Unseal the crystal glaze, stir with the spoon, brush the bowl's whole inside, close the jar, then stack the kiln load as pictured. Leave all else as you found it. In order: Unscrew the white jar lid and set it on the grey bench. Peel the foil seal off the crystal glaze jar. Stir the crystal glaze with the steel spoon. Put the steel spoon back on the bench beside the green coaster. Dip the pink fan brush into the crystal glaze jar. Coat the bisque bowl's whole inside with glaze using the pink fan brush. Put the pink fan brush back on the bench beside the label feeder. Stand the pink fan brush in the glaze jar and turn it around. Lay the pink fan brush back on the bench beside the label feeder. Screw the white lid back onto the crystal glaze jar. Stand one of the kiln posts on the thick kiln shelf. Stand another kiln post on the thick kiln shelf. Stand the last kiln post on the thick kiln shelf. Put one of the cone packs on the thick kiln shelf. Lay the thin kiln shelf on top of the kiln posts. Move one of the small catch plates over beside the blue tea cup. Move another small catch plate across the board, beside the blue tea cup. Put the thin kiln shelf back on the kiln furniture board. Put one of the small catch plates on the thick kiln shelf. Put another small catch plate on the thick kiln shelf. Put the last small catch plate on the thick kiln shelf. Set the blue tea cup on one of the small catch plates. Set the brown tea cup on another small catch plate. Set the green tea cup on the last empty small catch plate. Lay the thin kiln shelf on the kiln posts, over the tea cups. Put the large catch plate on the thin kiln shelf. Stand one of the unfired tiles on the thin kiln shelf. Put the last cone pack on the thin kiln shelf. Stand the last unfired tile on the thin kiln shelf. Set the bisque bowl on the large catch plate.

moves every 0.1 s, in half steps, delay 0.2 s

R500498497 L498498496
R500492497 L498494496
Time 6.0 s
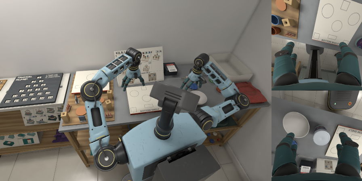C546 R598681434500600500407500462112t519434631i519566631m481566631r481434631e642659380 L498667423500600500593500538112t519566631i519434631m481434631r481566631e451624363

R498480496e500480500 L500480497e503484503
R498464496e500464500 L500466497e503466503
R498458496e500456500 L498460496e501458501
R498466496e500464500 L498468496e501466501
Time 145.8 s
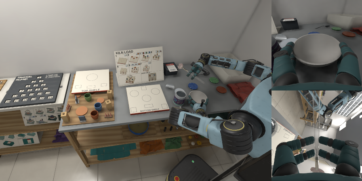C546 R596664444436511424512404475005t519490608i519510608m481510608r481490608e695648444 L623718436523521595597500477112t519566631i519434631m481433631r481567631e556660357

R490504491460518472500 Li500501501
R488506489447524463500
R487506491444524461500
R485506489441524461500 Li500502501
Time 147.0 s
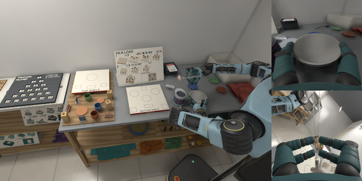C546 R589667440414497449464431563005t519490608i519510608m481510608r481490608e705648441 L623718436523521595597500477112t519566631i519434631m481433631r481567631e556660357

R487506491440516468500
R488506489442514472500
R488508492446510473500
R491522492456508480500 Lt499499501
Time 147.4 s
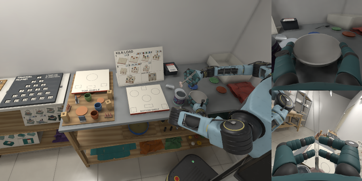C546 R586669439409498460462469587005t519490608i519510608m481510608r481490608e707647440 L623718436523521595597500477112t519566630i519434631m481433631r481567631e556660357

R493538493468506485500
R497558495481504491500t500505496i500491494r500509493
R498570496
R500578497
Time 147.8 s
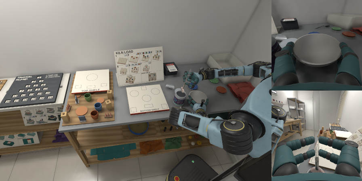C546 R585675439406499465465499594005t519490608i519510608m481510608r481490608e705649440 L623718436523521595597500477112t519566631i519434631m481433631r481567631e556660357

R500570497
R500528497
R500480497501500499500
R500450497
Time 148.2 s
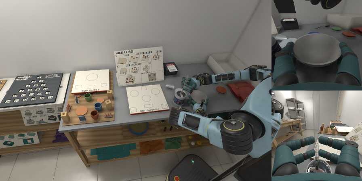C546 R585687438406499465465500594005t519490608i519510608m481510608r481490608e702654438 L623718436523521595597500477112t519566631i519434631m481433631r481567631e556660357

R500444497
R499450499
R499458499 Lt499500500
R500462497
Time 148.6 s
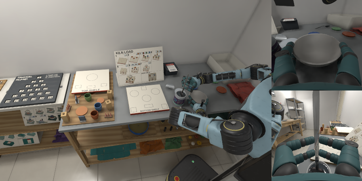C546 R585678438406500465465500594005t519490608i519510608m481510608r481490608e705650440 L623718436523521595597500477112t519566631i519434631m481433631r481567631e556660357

R500466497
R500476497
hold
hold
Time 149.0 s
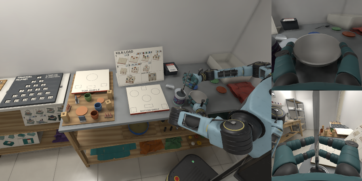C546 R585673438406500465465500594005t519490608i519510608m481510608r481490608e706647441 L623718436523521595597500477112t519566631i519434631m481433631r481567631e556660357

R500498497
hold
R501498499
R528492498500498500500
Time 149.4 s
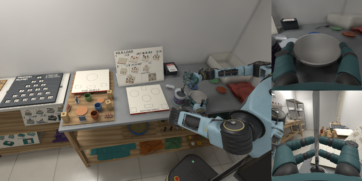C546 R585672438406499465465500594005t519490608i519510608m481510608r481490608e706647441 L623718436523521595597500477112t519566631i519434631m481433631r481567631e556660357

R567486501500496500500 Li500502500
R598488502500492500500
R612498504500490500500
R612516504500490500500
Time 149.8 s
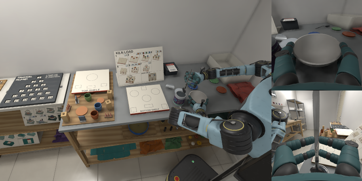C546 R594670439407500463463500593005t519490608i519510608m481510608r481490608e714642439 L623718436523521595597500477112t519566631i519434631m481433631r481567631e556660357

R608532503500490500500
R595554502501490501500
R579572501500490503500 Lt499499501i500502501
R554564500
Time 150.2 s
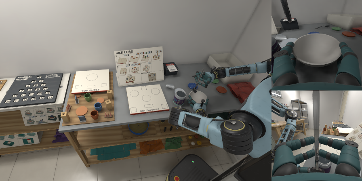C546 R612674440409500459459500591005t519490608i519510608m481510608r481490608e722635435 L623718436523521595597500477112t519566631i519434631m481433631r481567631e556660357

R527538497500496500500
hold
hold
Li500502501
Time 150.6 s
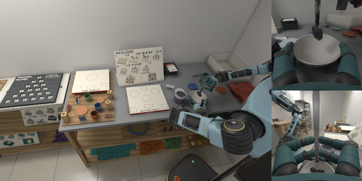C546 R621684440410499456456500590005t519490608i519510608m481510608r481490608e722637434 L623718436523521595597500477112t519566632i519434631m481433631r481567631e556660357

Lt499499500
hold
hold
R500500500 Lt499500499i500502501
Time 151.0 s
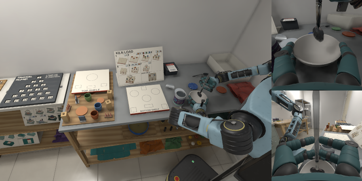C546 R621684440410499455455500590005t519490608i519510608m481510608r481490608e722637434 L623718436523521595597500477112t519566632i519434631m481433631r481567631e556660357

hold
hold
Rt500505497i500491493r500508494
Li500502501
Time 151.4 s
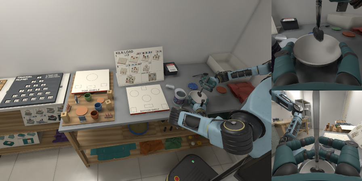C546 R621684440411499455455500589005t519490608i519510608m481510608r481490608e722637434 L623718436523521595597500477112t519566631i519434631m481433631r481567631e556660357

hold
Lt498500501
hold
hold
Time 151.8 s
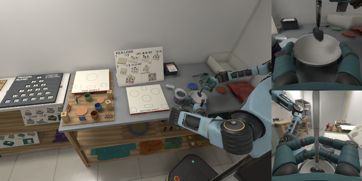C546 R621684440411499455455500589004t519490608i519510608m481510608r481490608e722637434 L623718436523521595597500477112t519566630i519434631m481433631r481567631e556660357

hold
Lt499499500
hold
hold
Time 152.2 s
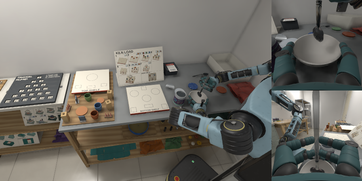C546 R621684440411499455455500589004t519490608i519510608m481510608r481490608e722637434 L623718436523520595597500477112t518566631i519434631m481433631r481567631e556660357

R497526506
R495552514
R493570520
R491566519
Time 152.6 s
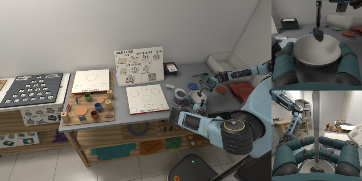C546 R621688442411499455455500589004t519490608i519510608m481510608r481490608e720640435 L623718436523521595597500477112t518566631i519434631m481433631r481567631e556660357

R488552513
R483532507
R478514494e482508508
R475504483e489502506
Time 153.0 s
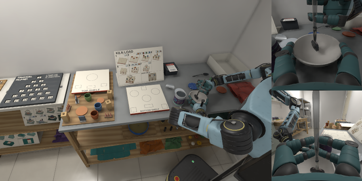C546 R619698445411499455455500589004t519490608i519510608m481510608r481490608e714648436 L623718436523521595597500477112t518566631i519434631m481433631r481567631e556660357

R475500474
R477498472 Lt500500501
R488496468
R502498467
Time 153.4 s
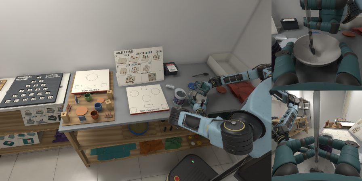C546 R615699442410499455455500590005t519489608i519510608m481510607r481489608e713648436 L623718436523521595597500477112t518566631i519434631m481433631r481567631e556660357

R517500472 Lt499499500
R527502479
R533502487 Li500501500
R535500494
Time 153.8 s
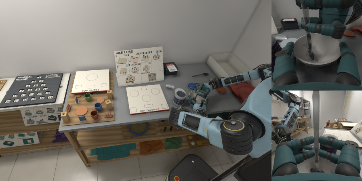C546 R616699437410500456456500590005t519489608i519510608m481510607r481490607e716647435 L623718436523521595597500477112t519566632i519434631m481433631r481567631e556660357

R535500499
R534500507
R532500512 Lt498499500i500502501
R529498518 Lt498499499
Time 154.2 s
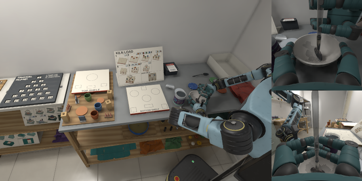C546 R623699437410500456456500590004t519489608i519510608m481510608r481490607e719645434 L623718436523521595597500477112t519566631i519434631m481433631r481567631e556660357

R524496524
R518496527
R507498528 Lt499500500
R493498526
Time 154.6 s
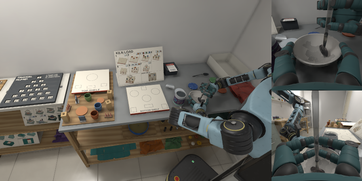C546 R627699440410499455455500590004t519489608i519510608m481510608r481490608e719643434 L623718436523521595597500477112t518566630i519434631m481433631r481567631e556660357

R478500521 Lt499500501
R468502514
R465502509
R462500506
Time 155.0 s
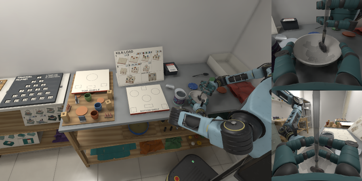C546 R625698445411499455455500589004t519490608i519510608m481509607r481489608e717646435 L623718436523521595597500477112t518566631i519434631m481433631r481567631e556660357

R459492506
R456484507
R457484494m500494496r500511493
R459490477
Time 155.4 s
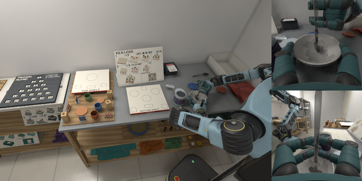C546 R619698447411499455455500589004t519489608i519510607m481509607r481488608e713648437 L623718436523521595597500477112t518566631i519434631m481433631r481567631e556660357

R465494464
R472494456
R486494453
R500496452
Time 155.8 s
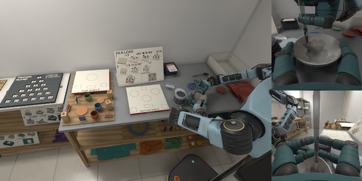C546 R612696443411499455455500589004t519489608i519510607m481510607r481489608e712649437 L623718436523521595597500477112t518566631i519434631m481433631r481567631e556660357

R519500458
R535502467
R545504476
R550504483
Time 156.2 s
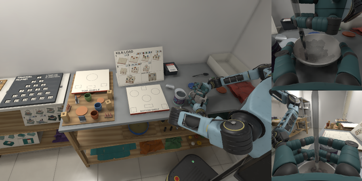C546 R612696435410500456456500590004t519489609i519510607m481510607r481490608e716647435 L623718436523520595597500477112t518566631i519434631m481433631r481567631e556660357

R551502494
R551502503t500506495i500492495r500508493
R549498514 Lt500499501
R542498522
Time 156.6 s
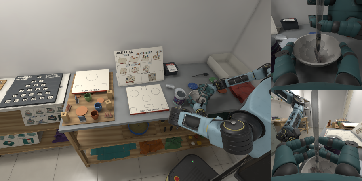C546 R622697433410500456456500590004t519489609i519510607m481510608r481490608e720643433 L623718436523520595597500477112t518566631i519434631m481433631r481567631e556660357

R528498517
Lt499499500
hold
hold
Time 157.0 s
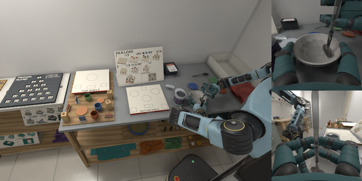C546 R628696437410499455455500590004t519490608i519510607m481510608r481490608e722641433 L623718436523521595597500477112t519566632i519434631m481433631r481567631e556660357

R511498515
R520496529
R519494541 Li500502500
R509494543
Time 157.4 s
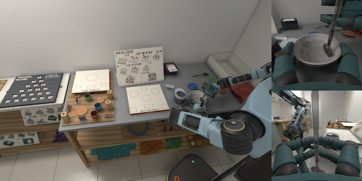C546 R630696438410499455455500590004t519490608i519510607m481510608r481490608e722641433 L623718436523521595597500477112t519566631i519434631m481433631r481567631e556660357

R489498539 Lt498500500
R471502533
R459504525
R453504517
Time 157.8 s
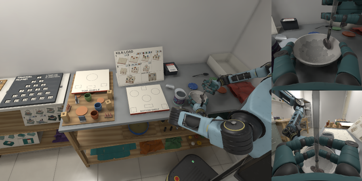C546 R629696446411499455455500589004t519490607i519510607m481510608r481489608e719643434 L623718436523521595597500477112t519566631i519434631m481433631r481567631e556660357

R449502506 Li500501501
R446500500t500505497i500492495r500510492
R446492492
R447486487
